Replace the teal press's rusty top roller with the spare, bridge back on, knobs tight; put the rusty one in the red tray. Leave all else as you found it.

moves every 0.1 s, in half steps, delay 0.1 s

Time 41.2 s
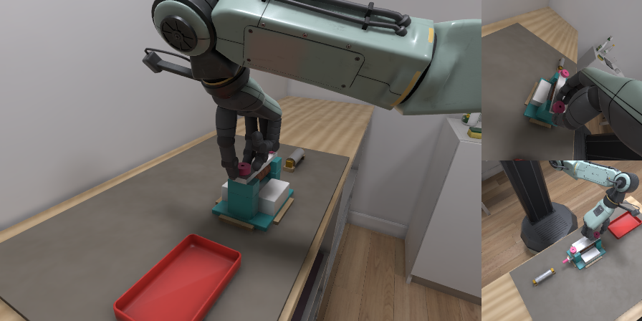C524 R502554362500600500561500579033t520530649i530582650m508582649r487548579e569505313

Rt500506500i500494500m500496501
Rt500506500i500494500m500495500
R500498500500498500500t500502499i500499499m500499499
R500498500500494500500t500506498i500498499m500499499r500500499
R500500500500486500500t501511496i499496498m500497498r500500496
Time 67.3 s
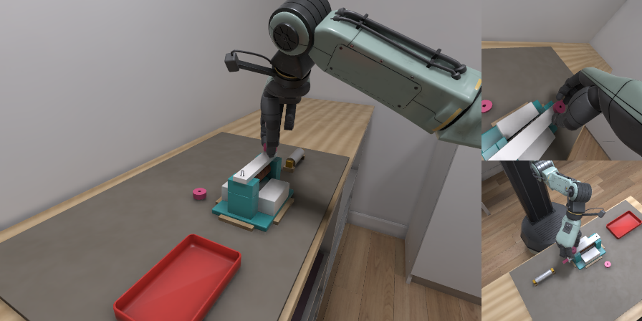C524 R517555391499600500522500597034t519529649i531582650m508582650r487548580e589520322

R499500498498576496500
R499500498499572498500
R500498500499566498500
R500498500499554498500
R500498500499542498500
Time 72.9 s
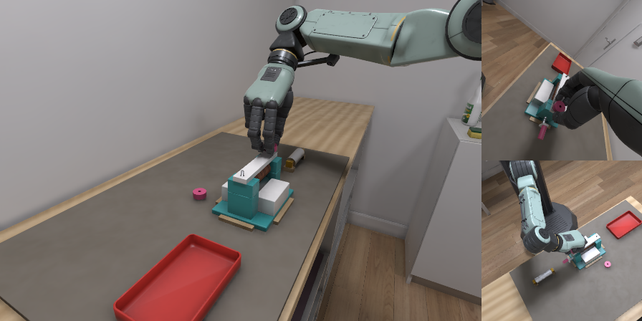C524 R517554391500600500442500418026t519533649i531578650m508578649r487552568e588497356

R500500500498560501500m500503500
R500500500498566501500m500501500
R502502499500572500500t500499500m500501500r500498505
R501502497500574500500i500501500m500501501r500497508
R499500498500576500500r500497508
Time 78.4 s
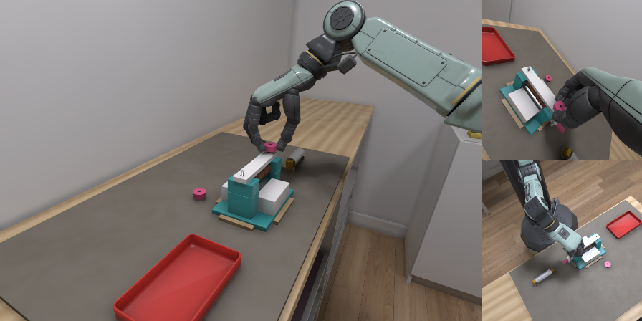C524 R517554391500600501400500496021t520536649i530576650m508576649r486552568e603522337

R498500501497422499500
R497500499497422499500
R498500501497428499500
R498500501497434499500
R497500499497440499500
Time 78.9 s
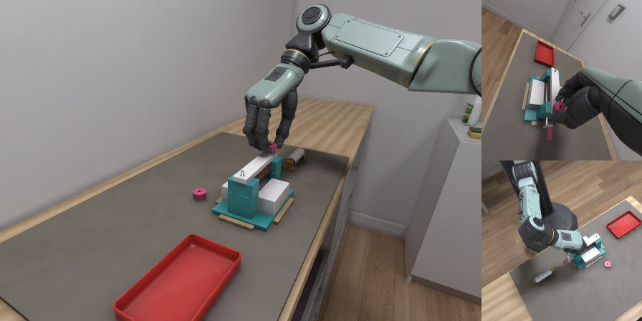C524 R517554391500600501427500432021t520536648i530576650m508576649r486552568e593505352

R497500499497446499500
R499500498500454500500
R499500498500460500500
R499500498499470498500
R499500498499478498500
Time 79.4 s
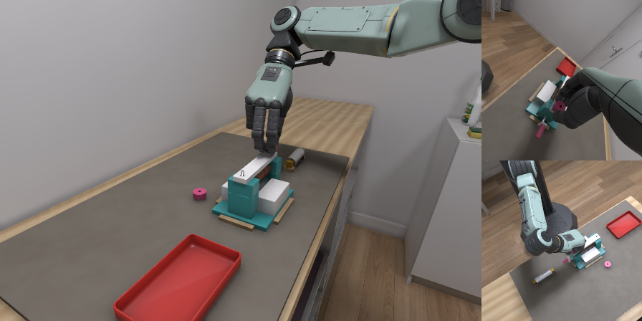C524 R517554391499600500461500408021t520536648i530576650m508576649r486552568e583486360

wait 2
R499500498
hold
Rt499509498i500496499m500497499
Rt500503500i500499500m500499500
R499500498500504500500t500499500i500501500m500501500
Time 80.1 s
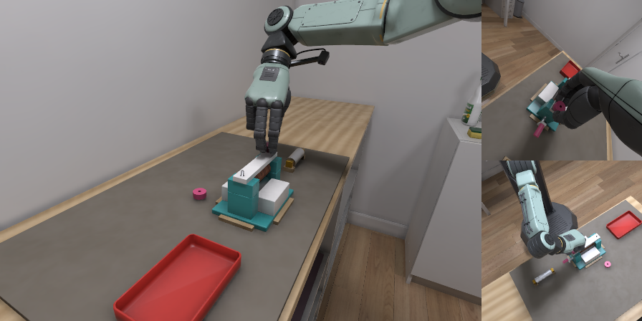C524 R517554391500600500465500406022t520535649i531576650m508576650r486552568e581482361

R499500498500514500500
R500502500500526500500i500501500m500501500
R500502500500538500500t500500499i500502500m500502500
R500500500500544500500t500497500i500504500m500504500
R500500500500550500500t500496500i500504500m500504500
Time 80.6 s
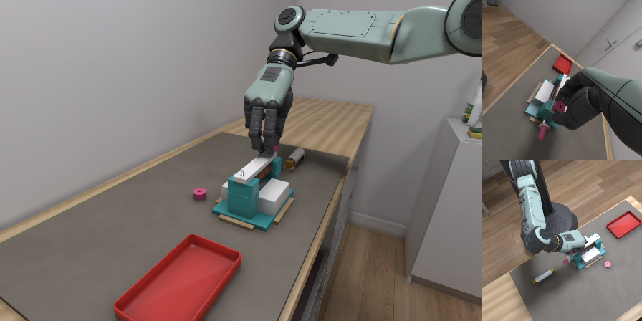C524 R517554391500600500444500417027t519533648i530578650m508578650r486552568e586494357

R502500499500558500500t501497500
R502500499500564500500t500499500m500502500r500498504
R500500500500568500500i500501500r501497507
R500502500500572500500r501497508
R499502498500576500500r500499507
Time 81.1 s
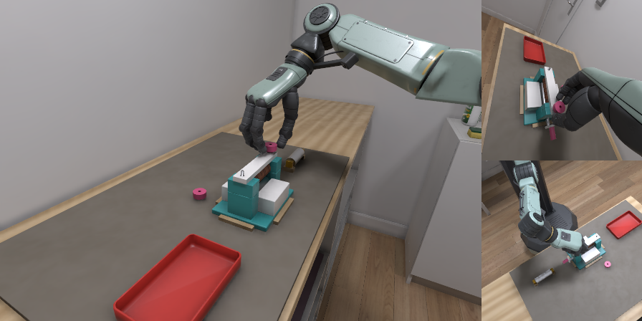C524 R517554391500600500405500470034t520530648i531582650m508582650r487548574e600516343

R499500498501576502500r500500505
R499500498501572502500
R500500500500572500500
R500502500502572499500
R500502500502570499500
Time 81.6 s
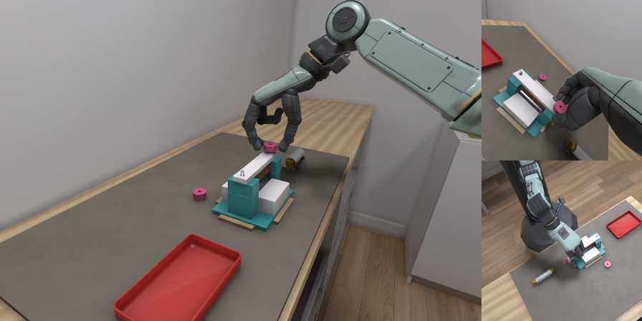C524 R517554391499600500409500540034t520530648i531582650m508582650r487548579e606527329

R497500499501568497500
R497500499501568497500
R500502500502570499500
R500502500500570500500
R497500499499570498500
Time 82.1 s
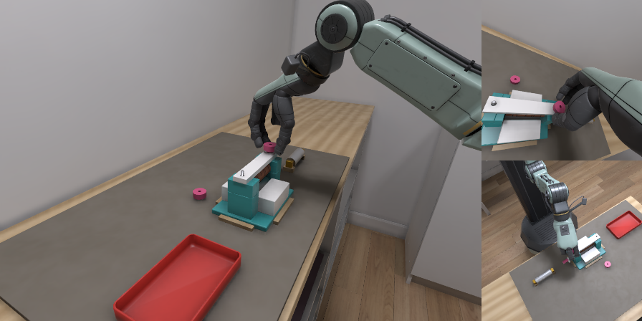C524 R517554391499600500454500589034t520530648i531582650m508582650r487548579e602528322

R497500499501572497500
R497502499501574497500
R498500501498576496500
R500500500498578496500
R500500500499578498500
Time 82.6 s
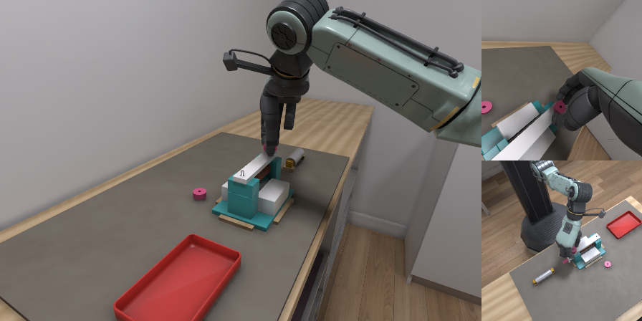C524 R517554391499600500524500597034t520530648i531582650m508582650r487548579e588519323

R499500498499576498500
R499498498498570496500
R500498500498564496500
R500498500499554498500
R500498500500542500500
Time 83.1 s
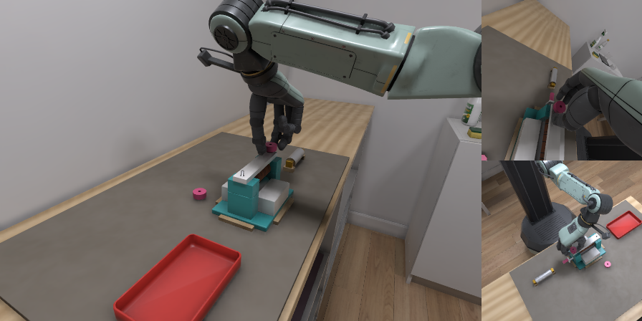C524 R517555391500600500578500563034t520530648i531582650m508582650r487548579e572502330

R500498500500522500500
hold
hold
Rt500501500i500498500m500499500
Rt500504500i500495500m500495500
Rt500504500
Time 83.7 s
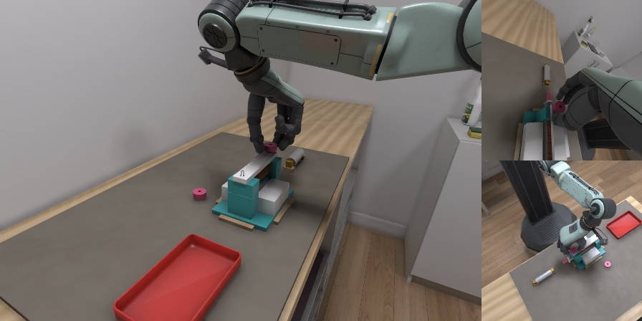C524 R517554391500600500583500555032t520530648i531581650m508582650r487548579e570498331

Rt500504500i500495500m500495500
R500500500500494500500t500504500m500497500
R500500500500486500500t500499500i500499500m499500500
R500500500500468500500t500505499i500498499m500498499r500500499
R500500500500450500500t501511497i499495498m500495498r500500496
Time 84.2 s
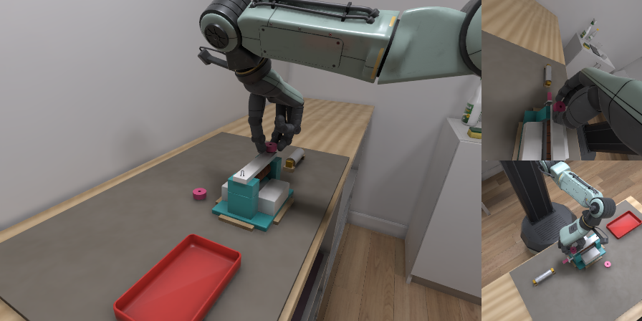C524 R517554391500600500580500560024t520534649i531577650m508577650r487548579e571500330

R502500499500438500500t501514496i499493498m500493497
R502500499500432500500r500500496
R500500500501428502500t500513497r500500497
R501500502501422502500i499493498r500500497
R501500502501420502500r500501497
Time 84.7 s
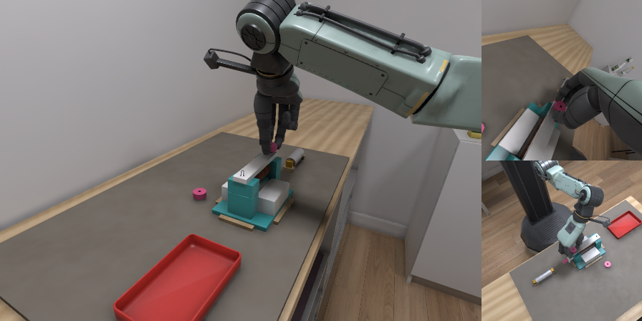C524 R516554391500600500526500597021t520536648i531576650m508576649r487549573e589520322

R500500500500424500500t500514496m500494498r500501497
R500500500500426500500
R500500500501426502500r500501497
R501500502501428502500
R501500502498430501500
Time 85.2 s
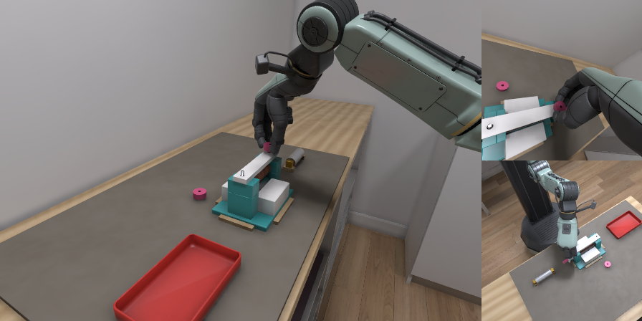C524 R517554391501600501454500589021t520536648i531576650m508576649r487550569e602528322

R501500502498430501500r500502499
R501500502499430503500
R500500500499430503500
R498500501498430501500
R498500501497430499500
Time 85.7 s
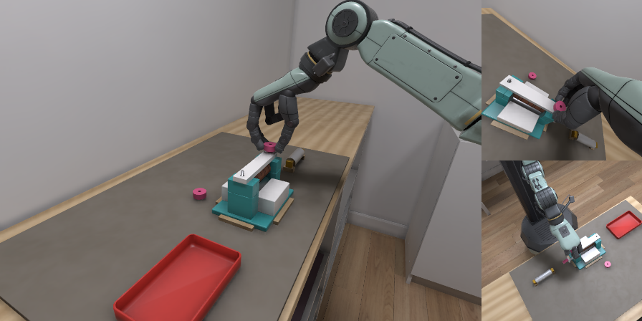C524 R517554391500600501411499546021t520536648i531576650m508576649r487552568e606528327

R498500501497428499500
R498500501498426501500
R498500501498424501500
R498500501497422499500
R498500501497424499500
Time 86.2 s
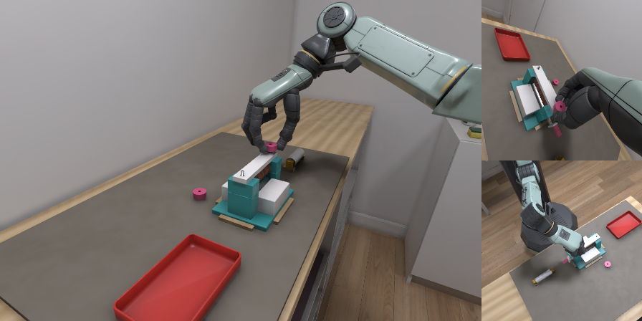C524 R517554391500600501402500478021t520535648i531575649m508575649r487552568e601519341

R498500501497428499500
R500500500497434499500
R500500500497440499500
R499498498499448498500
R499500498499456498500t498514496
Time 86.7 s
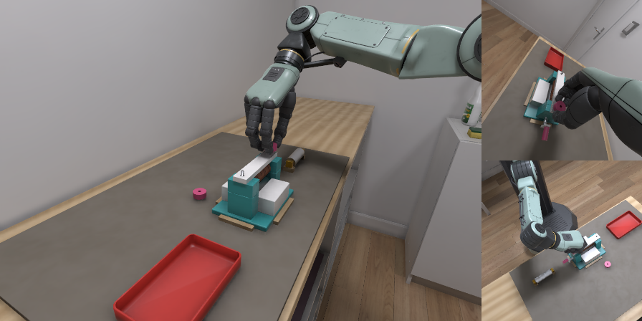C524 R517554391499600500437500422021t521535648i531575649m508575649r487552568e590500354

R497500499499464498500
R499498498499472498500
R499500498499480498500
hold
hold
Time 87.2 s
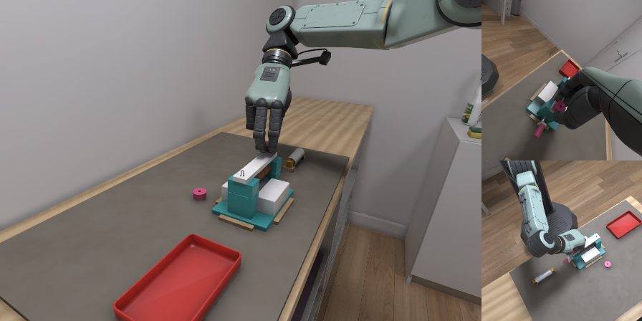C524 R517554391499600500465500406021t520536648i531576649m508575649r487552568e581483360

hold
Rt499511498i499495499m500495499
R499500498499504498500t500504499i500498499m500498499
R497500499499514498500t500499500i500501500m500500499
R499500498499526498500m500501500
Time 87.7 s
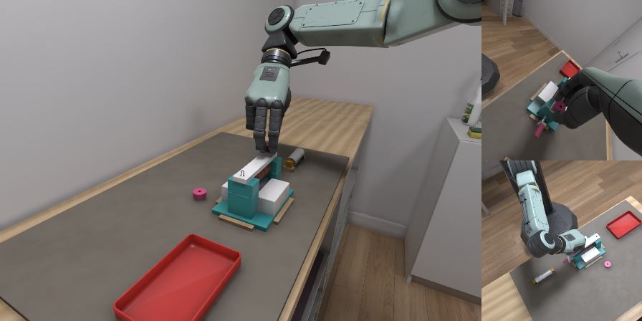C524 R517554391500600500461500408023t520534648i531576649m508576649r487552568e582486360

R500500500500536500500i500501500m500501500
R502500499498544501500t500500499i500501500m500501500
R501500497498552501500t500498500i500502500m500503500
R501502497499558498500t500496500i500504500m500504500
R501502497499564498500i500503500m500503500
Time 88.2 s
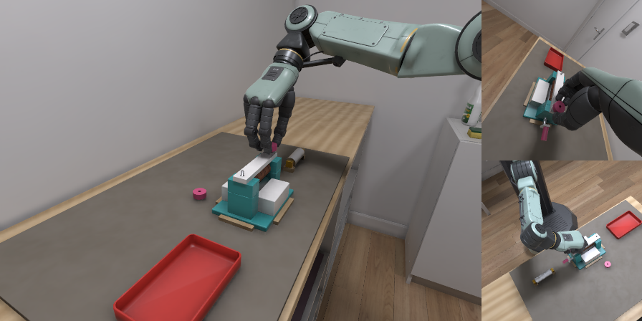C524 R517554391500600500425500434029t519531648i531580650m508579649r487552568e593506351

R502500499500568500500t500498500m500502500r500499502
R500500500500572500500i500501500m500502500r500497507
R499500498500574500500r500497508
R499502498501576502500r500498508
R500502500501574502500i500501500r500499505
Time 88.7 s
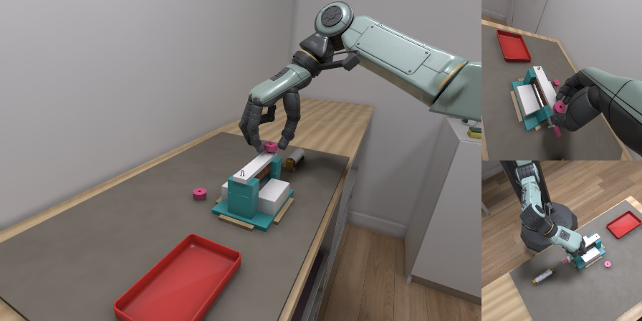C524 R517554391500600500400500491033t519530648i531582650m508582649r487549575e602519340

R499500498500572500500r500500503
R499500498501572497500r500500502
R500502500501572497500
R498502501502570499500
R497500499502568499500
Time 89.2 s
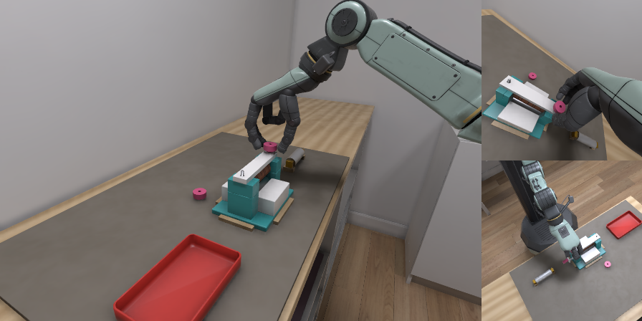C524 R517554391500600500419500558034t519530648i531583650m508582649r487548580e606528327

R499500498501568497500
R500500500501570497500
R497502499499572498500
R497502499499572498500
R498502501501574497500
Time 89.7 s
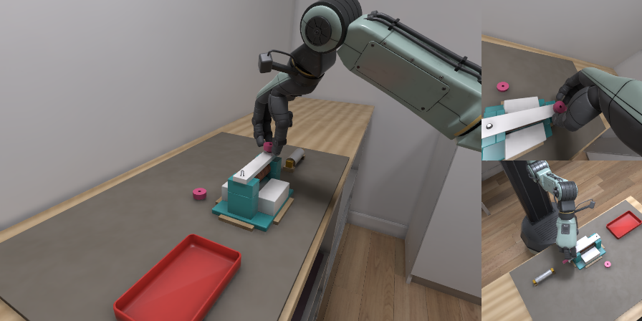C524 R517554391499600499480500598034t519530648i531583650m508582649r487548580e598526321

R497500499501576497500
R499500498498578496500
R500500500498580496500
R500500500499578498500
R499498498499570498500
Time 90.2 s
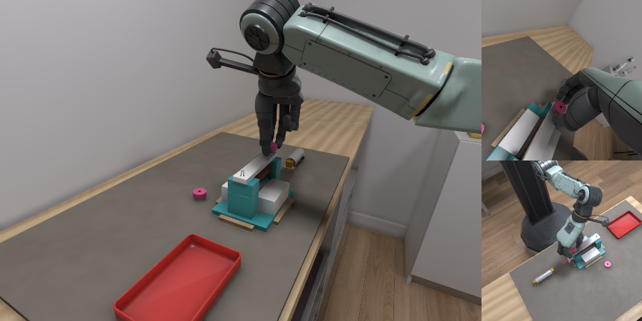C524 R517555391499600500552500585034t519530648i531583650m508582649r487548580e581513325

R499498498498564496500
R500498500499552498500
R501498502499540498500
R502498499499522498500
hold
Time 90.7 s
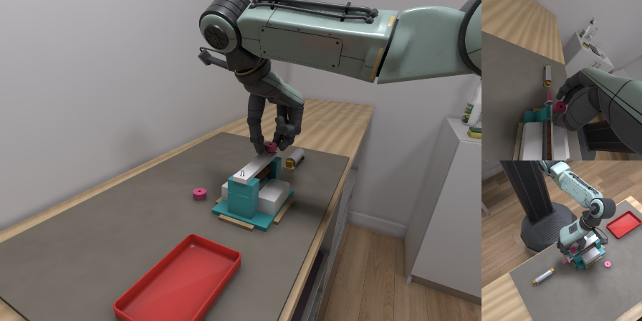C524 R517554391500600500584499555034t519530648i531583650m508582649r487548580e570497331

hold
hold
Rt500501500i500499500m500499500
R498500501t500504500i500496500m500496500
hold
R500500500500498500500t500503500i500496500m500496500
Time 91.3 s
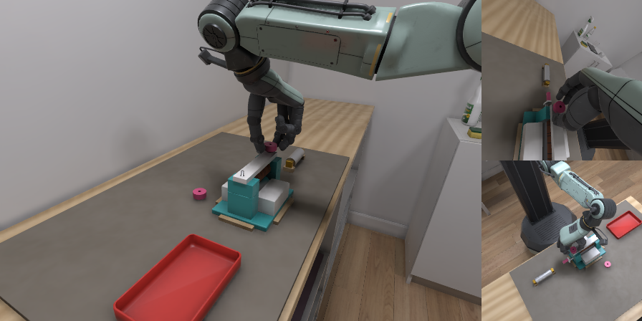C524 R517554391501600500583499555031t519531648i531581650m508581649r487548580e570497331

R502500499500492500500t500503500i500496500m500496500
R500500500500486500500
R500500500500470500500t500501500i499500500m500501500
R500500500500450500500t501506498i499498499m500499499r500500498
R500500500501438502500t501512497i499495498m500496498r500500496
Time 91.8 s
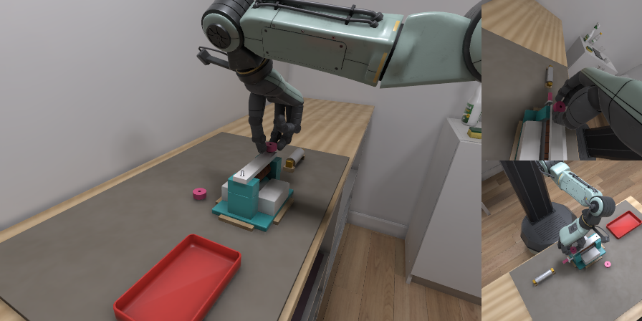C524 R517554391501600500575500566024t520534649i531577650m508577649r487548580e573502329

R502500499501432502500t500513497m500494498
R503500501500426500500t500513497i499493499m500493498r500500496
R501500502500422500500r500500497
R501500502501422502500r500500497
R500500500501424502500r500501497
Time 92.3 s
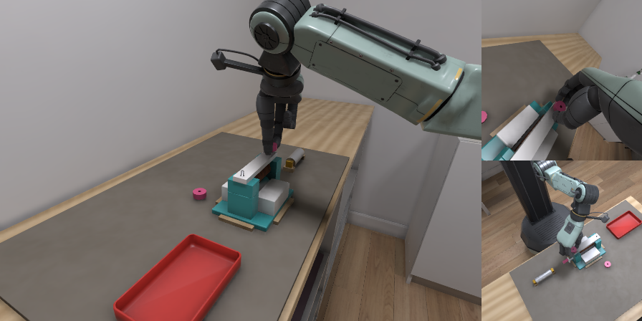C524 R517554391501600500510500600022t520535648i530576650m508576649r487549574e592522322

R500500500500424500500
R500500500500426500500r500501497
R501500502499430503500
R501500502499430503500t500513496r500501497
R500500500498430501500
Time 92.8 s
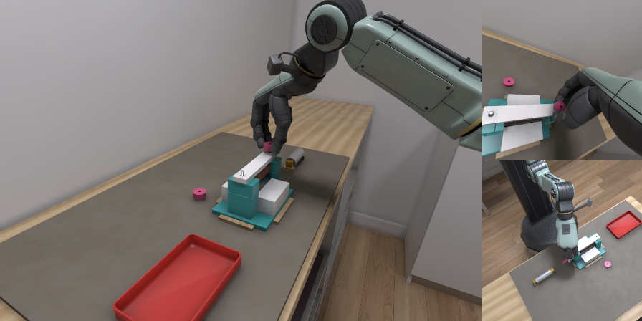C524 R517554391501600501443500582022t520535648i530576650m508576649r487550569e604528323

R500500500498430501500
R499500503498430501500t499513497r500501499
R501500502498430501500
R500500500498430501500
R499500503498428501500
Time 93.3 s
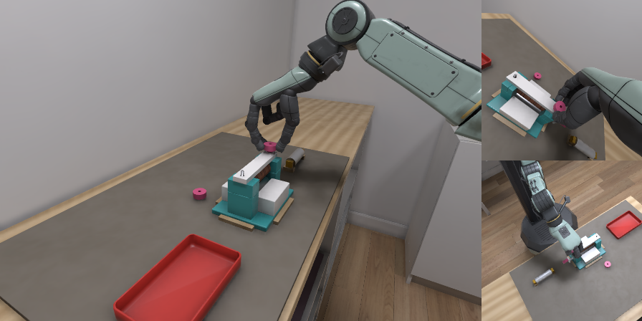C524 R517554391500600501406500534022t520535648i530576650m508576649r487551567e606527330

R499500503496426500500
R498500501496424500500
R498500501498422501500
R498500501498424501500
R498500501497428499500
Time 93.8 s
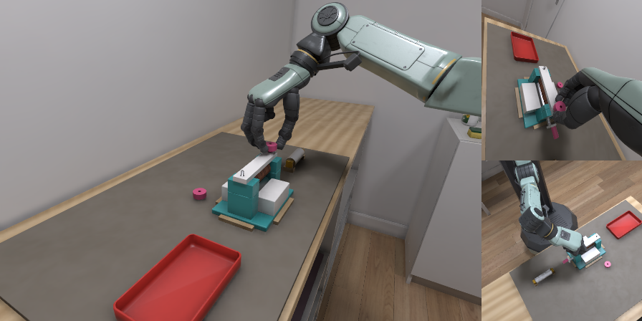C524 R517554391499600501410500457022t519535648i530575650m508576649r487551567e597512347

R498500501497434499500
R498500501497440499500
R498500501499448498500
R498500501499456498500
R497500499499464498500
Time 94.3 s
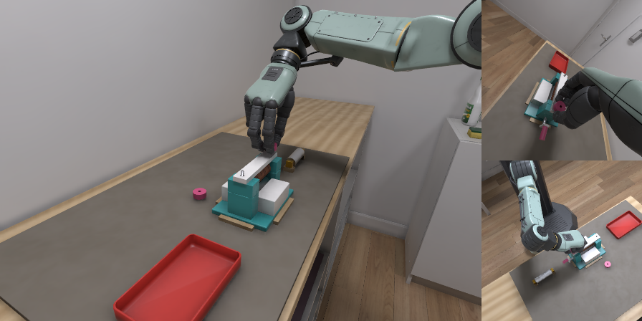C524 R517554391499600501448500414022t519535648i530576650m508576649r487551567e586492358

R497500499499472498500
R499500498499482498500
R499500498499492498500
hold
hold
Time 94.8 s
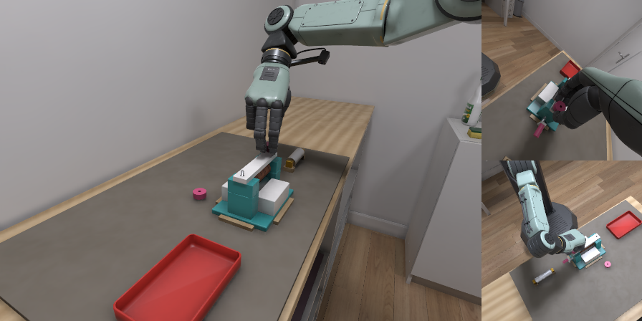C524 R517554391500600500465500406022t519535648i530576650m508576649r487551567e581482361

Rt500511497i500495498m500495498
R497500499500504500500t500504499i500498499m500498499
R497500499500514500500t500499500i500501500m500501500
R500500500500526500500
R500500500498536501500i499501500m500501500
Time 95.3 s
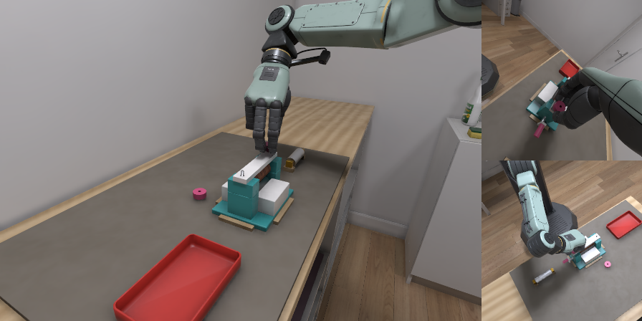C524 R517554391500600501461500408023t520534649i531576650m508576649r487551567e582486359

R501500497498544501500t500499500i500501500m500501500
R501500497500552500500t500497500i500503500m500503500
R502502499500558500500t500496500i500504500m500504500
R502502499498562501500t501496500
R500500500500568500500t500499500i500503500m500502500r500498504
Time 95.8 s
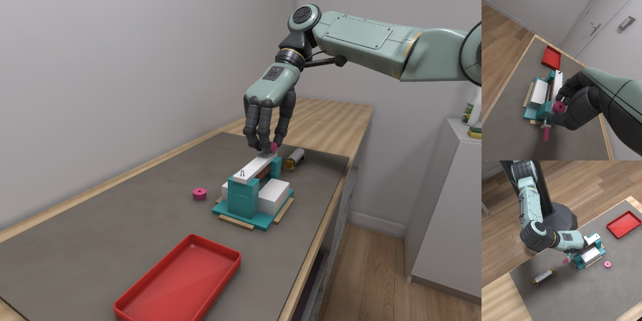C524 R517554391500600500421500439032t519530649i531581650m508580649r487551567e596510349

R500500500500572500500r500497507
R499502498500574500500i500501500m500501500r500498509
R499502498500576500500r500499507
R499500498500576500500r500500505
R499500498500574500500r500500503
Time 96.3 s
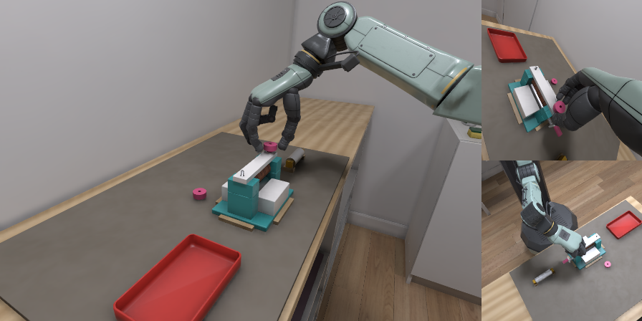C524 R517554391500600500400500499034t519530649i531583650m508582649r487548576e603522337

R500500500502572499500
R500502500502570499500
R499502498502568499500
R499502498501568497500
R498500501499570498500
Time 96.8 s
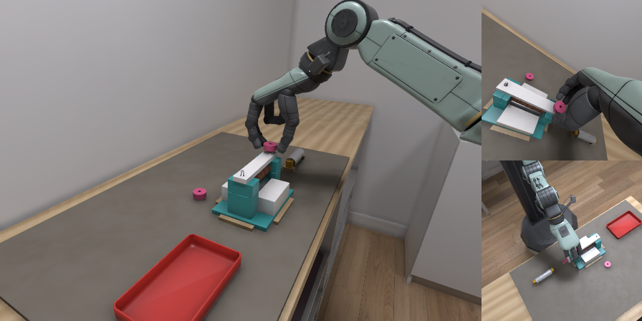C524 R517554391499600500427500568034t519530649i531583650m508582649r487548579e605528324

R498500501500570500500
R497502499501570497500
R497502499500572496500
R499500498501574497500
R500500500501576497500
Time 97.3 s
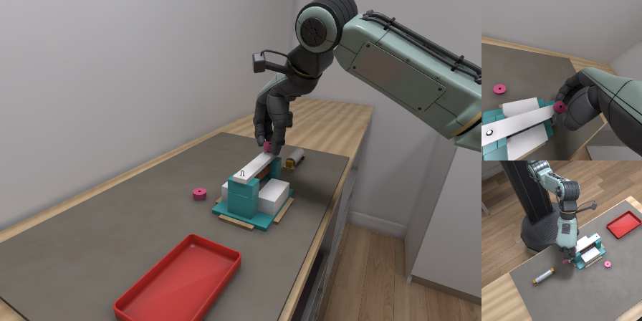C524 R517554391499600500487500599034t519530649i531583650m508582649r487548579e595524321

R498502501498578496500
R498500501498580496500
R499500498499578498500
R499498498499570498500
R500498500498564496500
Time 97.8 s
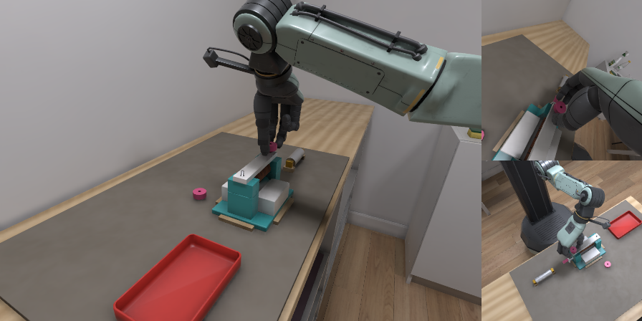C524 R517555391499600500558500581034t519530649i531583650m508582649r487548579e577509326

R500498500499554498500
R502498499500538500500
R502498499500520500500
hold
hold
